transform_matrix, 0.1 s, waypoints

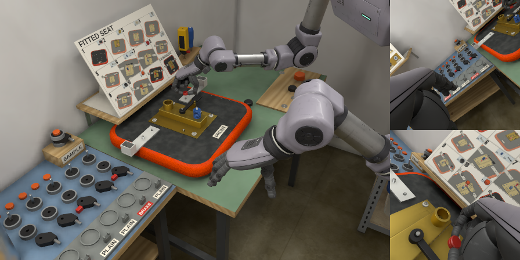R 481 -354 127, 6 4 -100, 90 -44 3, 7, tips 15 29 109, 22 60 110, 5 44 67, -12 41 60, -27 39 54. L 475 325 325, 6 7 -100, -74 67 0, 96, tips 15 12 123, 26 -105 124, 5 -106 125, -16 -106 122, -40 -102 103. Base. Camera 677 828 893, -15 -77 -62, -98 21 -3
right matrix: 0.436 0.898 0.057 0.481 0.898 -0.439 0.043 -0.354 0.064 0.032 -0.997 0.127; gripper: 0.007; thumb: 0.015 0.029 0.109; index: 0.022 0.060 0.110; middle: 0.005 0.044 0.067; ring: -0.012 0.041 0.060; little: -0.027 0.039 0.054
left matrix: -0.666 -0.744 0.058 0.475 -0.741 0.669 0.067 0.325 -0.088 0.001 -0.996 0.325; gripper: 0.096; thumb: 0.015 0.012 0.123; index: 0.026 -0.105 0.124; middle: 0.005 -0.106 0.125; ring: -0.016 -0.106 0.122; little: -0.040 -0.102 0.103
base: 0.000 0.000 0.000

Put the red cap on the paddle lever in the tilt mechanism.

right matrix: 0.299 0.953 0.036 0.499 0.954 -0.300 0.010 -0.317 0.020 0.031 -0.999 0.122; gripper: 0.000; thumb: 0.017 0.033 0.107; index: 0.022 0.056 0.109; middle: 0.005 0.044 0.066; ring: -0.012 0.041 0.058; little: -0.028 0.039 0.054
left matrix: -0.669 -0.741 0.056 0.475 -0.739 0.671 0.059 0.325 -0.081 -0.002 -0.997 0.325
